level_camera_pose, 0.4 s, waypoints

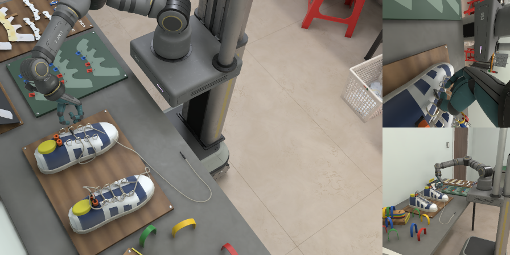R -264 1183 769, 7 77 -64, 77 37 53, 5, tips 14 27 91, 15 52 92, 6 36 62. Base. Camera 2103, 8 83 55, 100 -9 0
R434796442507577436577537553005t500500500i500500500m500500500 B500500500

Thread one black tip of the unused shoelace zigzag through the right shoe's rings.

R432798442513572431576537553004m500501499
